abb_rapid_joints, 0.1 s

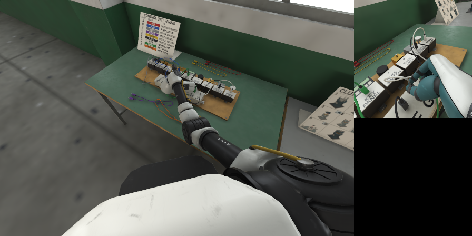R joints 41 -8 58 116 81 -46, 655 -241 107, 66 -33 -67, -40 -91 6, 0, tips 15 37 124, 16 52 126, 6 44 70, -10 40 62, -21 40 56. Torso joints 362. Base. Head -12 57. Camera 73 -17 688, 50 -11 -86, -21 -98 0
MoveAbsJ [41.2,-8.1,58.3,115.8,81.3,-45.9], vmax, fine, tool0;
g_MoveTo 0.0;
Set_thumb [15.1,37.2,124.2];
Set_index [16.5,52.3,125.5];
Set_middle [6.3,43.9,69.6];
Set_ring [-9.7,39.9,61.5];
Set_little [-20.8,39.8,55.7];
Set_torso [362.5];
Set_base [0.0,0.0,0.0];
Set_head [-12.3,57.4];

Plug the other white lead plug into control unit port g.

MoveAbsJ [41.1,-8.2,57.7,115.7,81.0,-45.3], vmax, fine, tool0;
Set_thumb [16.1,47.3,121.2];
Set_index [18.5,42.2,121.5];
Set_middle [6.3,43.9,66.6];
Set_ring [-9.7,39.9,59.8];
Set_little [-20.5,39.9,54.4];
Set_base [-0.1,-0.1,0.0];
